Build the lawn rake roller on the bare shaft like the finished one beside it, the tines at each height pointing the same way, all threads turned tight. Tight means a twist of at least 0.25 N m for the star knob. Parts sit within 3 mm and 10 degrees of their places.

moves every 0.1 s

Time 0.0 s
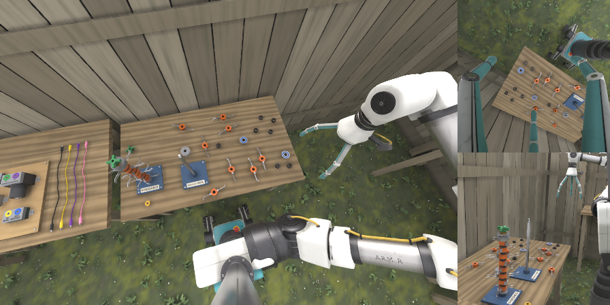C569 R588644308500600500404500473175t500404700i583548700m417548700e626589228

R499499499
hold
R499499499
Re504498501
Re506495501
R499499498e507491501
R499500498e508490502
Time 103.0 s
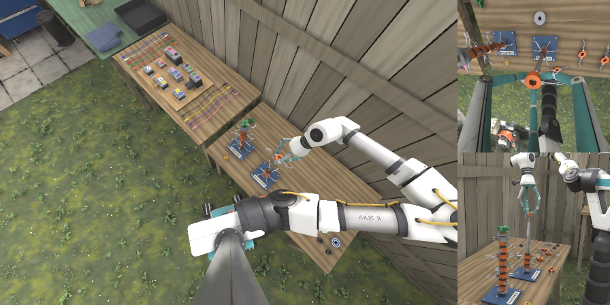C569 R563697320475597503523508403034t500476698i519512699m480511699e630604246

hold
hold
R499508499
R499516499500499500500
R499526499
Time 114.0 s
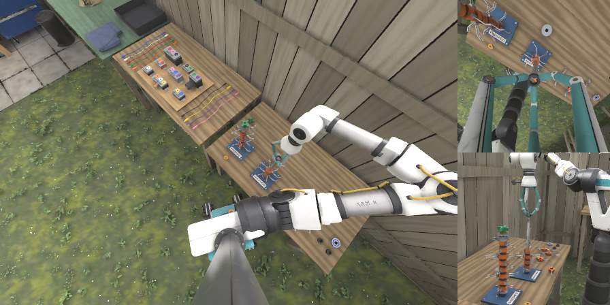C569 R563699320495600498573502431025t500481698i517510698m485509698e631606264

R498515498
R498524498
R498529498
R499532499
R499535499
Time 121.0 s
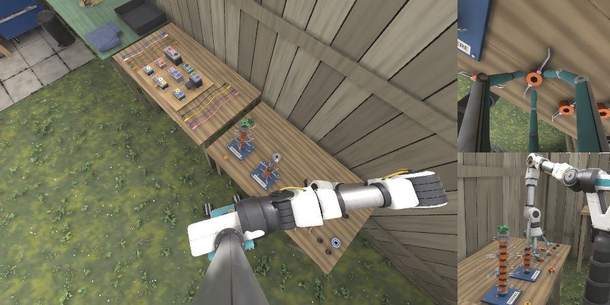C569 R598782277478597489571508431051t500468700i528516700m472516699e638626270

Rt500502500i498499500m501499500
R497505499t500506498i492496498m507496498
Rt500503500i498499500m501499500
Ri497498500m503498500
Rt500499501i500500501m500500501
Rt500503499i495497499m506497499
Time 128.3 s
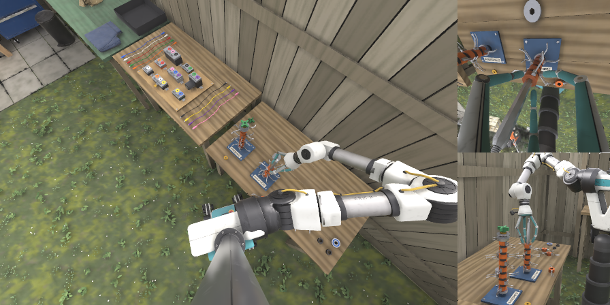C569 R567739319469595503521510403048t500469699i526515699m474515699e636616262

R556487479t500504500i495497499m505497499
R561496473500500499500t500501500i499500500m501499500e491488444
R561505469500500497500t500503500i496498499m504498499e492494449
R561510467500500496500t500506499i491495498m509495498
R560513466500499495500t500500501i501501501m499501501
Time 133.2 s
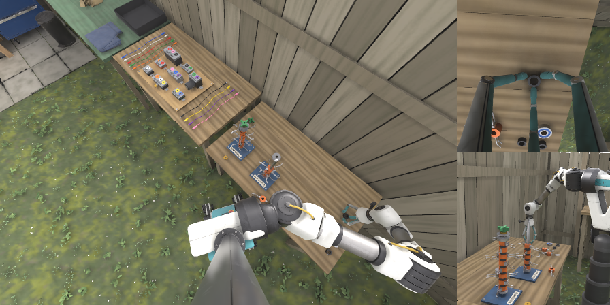C569 R684786255500600500528500404033t500477699i520511699m480511699e633648217

Rt500504500i496498500
Rt500499500i499500500
Rt500502499i494496498m506496498
Rt500507497i489493496m512493496
Rt500509497i488493495m513493495
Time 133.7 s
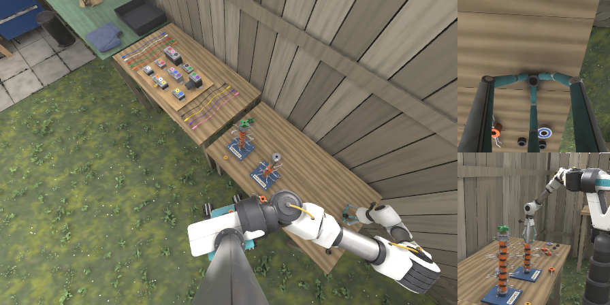C569 R684786255500600500528500404026t500480699i517509699m484509699e633648217

R499498501t500509497i488494496m511494496
hold
hold
R497487505
R494475510
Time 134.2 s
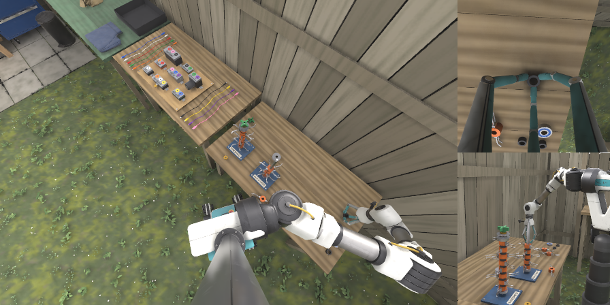C569 R684785256500600500528500404025t500481698i516509698m484509699e633647217

R488460520
R482451530
R476446538
R471445541e497458513
R467445542e496460513
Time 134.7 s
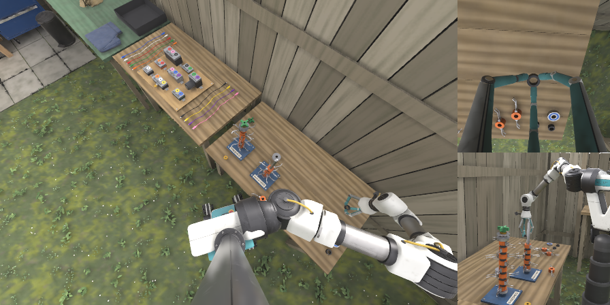C569 R677766268500600500528500404025t500481698i516509698m484509699e632631220

R465446542
R463447542
R461449541
R458449539
R456450538
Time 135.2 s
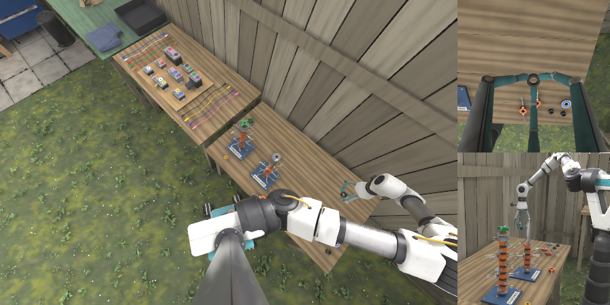C569 R664748282501600500528500404025t500481698i516509698m484509699e628614225

R453451536
R452452534e488473509
R450453533i488495496m511493496
R448453531
R446454529
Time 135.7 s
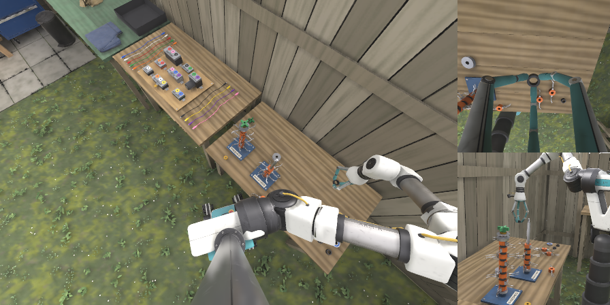C569 R643727297501600500528500404025t500481698i516509698m484509699e622600228

R444455527
R442457525e487479507
R441459524e494493500
R439461522e504509493
R438462520e514523490
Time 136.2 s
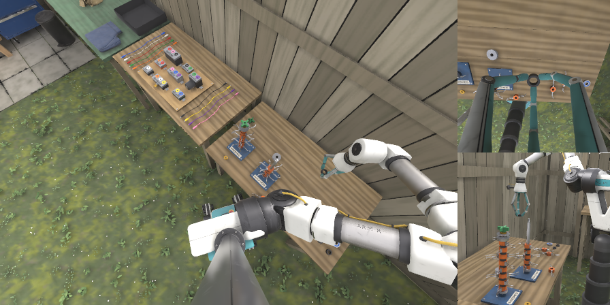C569 R623712306501600500528500404025t500481698i516509698m484509699e617592229

R436464517e522533494
R435466516e528539503
R433469514e532541515
R432472513e527529528
R430477512
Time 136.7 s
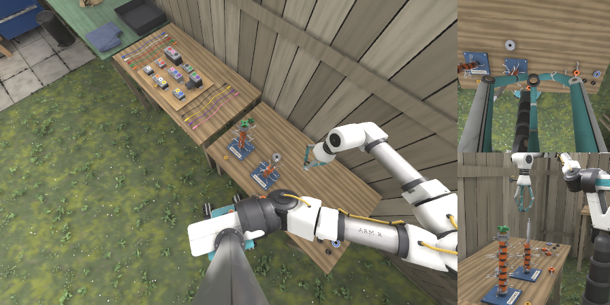C569 R597699313500600500528500404025t500481698i516509698m484509699e627605231

R428482511
R427490512
R428498513
R438506513
R451511513
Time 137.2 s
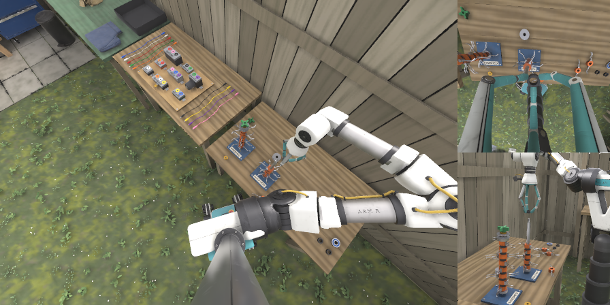C569 R569696318501600500528500404025t500481698i516509698m484509699e631604256

R469510509
hold
hold
R497499499
hold
Rt500507498i488494496m512495496
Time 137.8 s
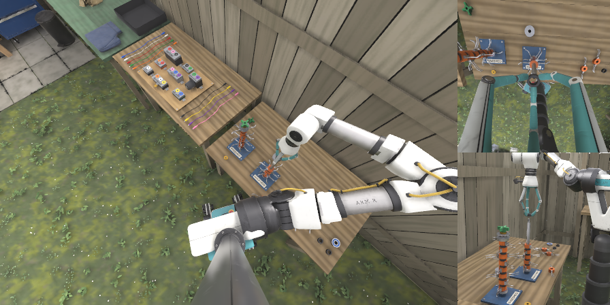C569 R563699320500600500528500404025t500481698i516509698m484509699e631605267

R498500499
R499507498
R499515497
R499524497
R498529498
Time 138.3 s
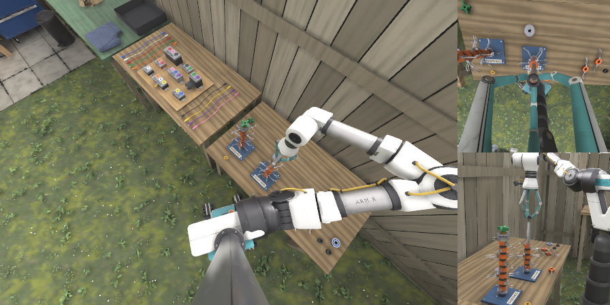C569 R563702320500600500528500404025t500481698i516509698m484510699e631606268

R498532499
R498535499
R498543499
R499552499m511493496
R498558499
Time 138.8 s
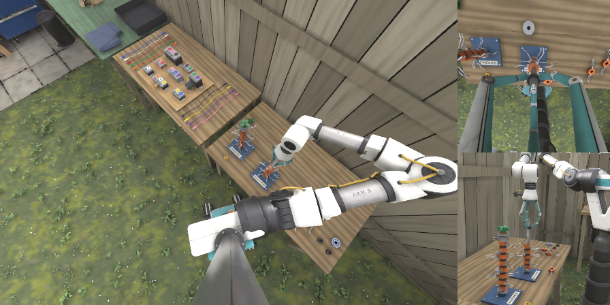C569 R563718320500600500528500404025t500481698i516509698m484509699e633613276

R499558499
R498549499
R498538499t500505499i491496497m508495497
R498523498t500502499i497499499m503498499
R498512498t500499500i501500500m499500500
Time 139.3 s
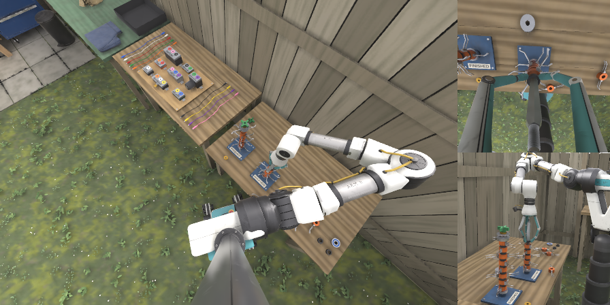C569 R563737319500600500528500404026t500480698i516510698m483509699e635627285

Rt500499500i501501500m499501500
Rt500498500i502501500m499501500
Rt500498500i502501500m498501500
Rt500495500i505503500m495503500
Rt500495501i505503501m494503501
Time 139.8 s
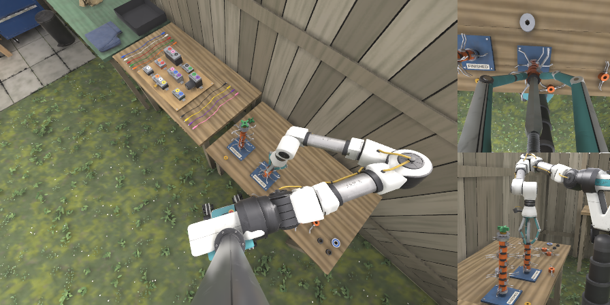C569 R563738319500600500528500404031t500477698i519511699m481511699e636628285

Rt500496501
Rt500498501i502501500m498502500
Rm499501500
Rt500499500i501501500
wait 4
R498500498
hold
hold
hold
R506489498
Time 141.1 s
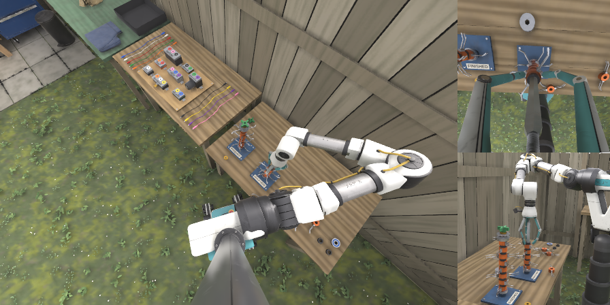C569 R563738319500600500528500404043t500472699i524514699m476514700e636628285

R515480496t500497500i503501500m497501500
R531476491t500496500i504502500m496502500
R545480482500499500500
R551493470501497501500
R551505457501495502500
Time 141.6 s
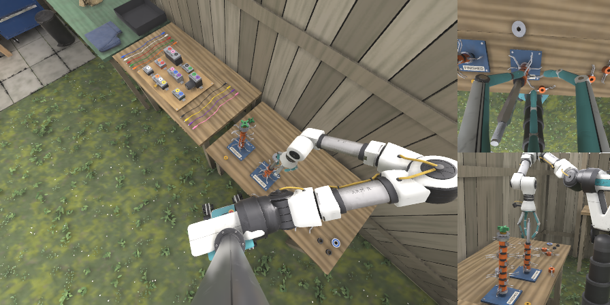C569 R573732316500600500529500404051t500468699i528516699m472516700e630606270

R545516448502492503500
R541523443502490504500
R537527440502487505500
R535529439502486505500
R534531439502485505500
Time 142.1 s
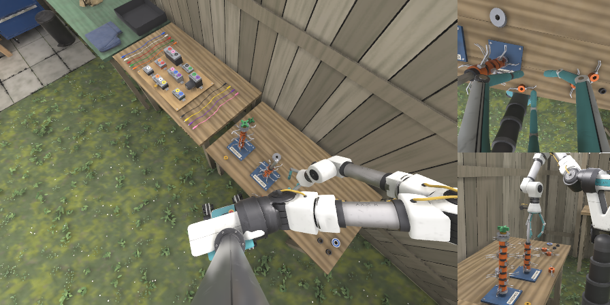C569 R592741294494600503543505410052t500468699i528516699m472516700e625595249

R532533439501485505500e501513457
R532535439501485505500
R530536439500485506500
R529537440500485506500
R526539441500485506500e504537452
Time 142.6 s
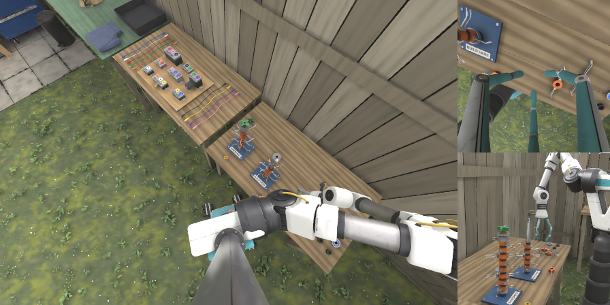C569 R604753273486599503558510419052t500468699i528516699m472516700e625603230

R525541443500486505500e505537463
R523543446500487504500e505539467
R519541455500490503500e506539473
R513536467e506536480
R507524480e505525490
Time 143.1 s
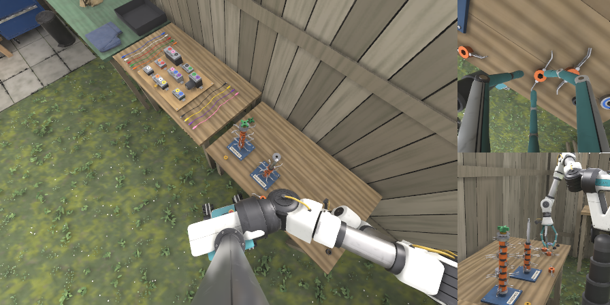C569 R613769253479598501569515429052t500468699i528516699m472516700e626617216

Re504515496
hold
hold
hold
hold
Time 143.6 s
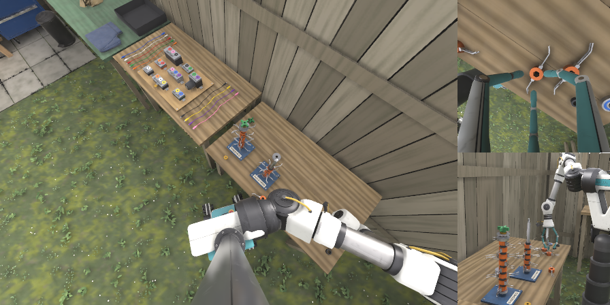C569 R614774249479598500570515431052t500468699i528516699m472516700e627620215

hold
hold
R499498502
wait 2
R499499502
hold
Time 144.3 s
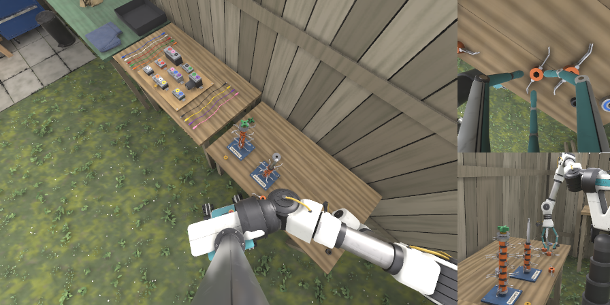C569 R614774250479598500570515431052t500468699i528516699m472516700e627620216

R499499501
hold
R499500500
R499505500
R499511500
R498518500
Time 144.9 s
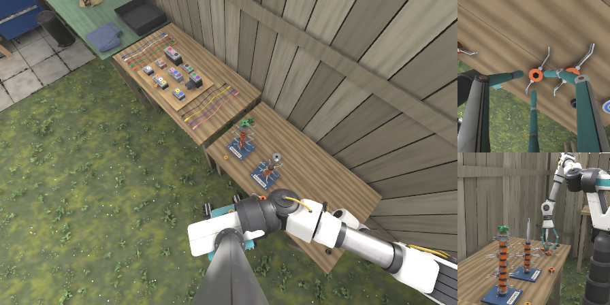C569 R614776250479598500570515431052t500468699i528516699m472516700e627621216

R498523500
R498524500
R499522501t500502500i498499500m502499500
R499515501t500507500i493496500m507496500
R499508501t500501500i499499500m502499500
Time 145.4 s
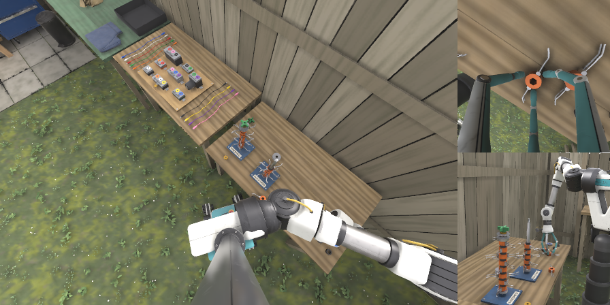C569 R614785250479598500570515431043t500472699i524514699m476514700e631629219

Rt500505499i493496498m507496498
Rt500503500i497498500m503498500
Rm504498500
Rt500499501i502501501m499501501
Rt500502499i496498499m504498499
Rt500507498i491495497m509495497
